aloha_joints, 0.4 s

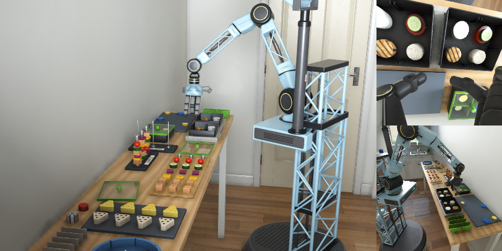R joints 20 29 43 113 -18 48 -90, 615 168 984, -5 9 -99, -53 84 11, 50, tips 0 -41 166, 30 125 157, 0 33 160, -30 124 157. Torso joints 477. Base. Camera -1099 2315 1688, 61 -75 -27, -77 -63 0
[0.354, 0.508, 0.751, 1.968, -0.316, 0.835, -1.575, 0.33, 0.000, -0.041, 0.166, 0.030, 0.125, 0.157, 0.000, 0.033, 0.160, -0.030, 0.124, 0.157, 0.477, 0.000, 0.000, 0.000]

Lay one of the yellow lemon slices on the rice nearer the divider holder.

[0.307, 0.538, 0.675, 1.887, -0.342, 0.849, -1.461, 0.30, 0.000, -0.037, 0.158, 0.030, 0.124, 0.158, 0.000, 0.033, 0.160, -0.030, 0.124, 0.157, 0.477, 0.000, 0.000, 0.000]
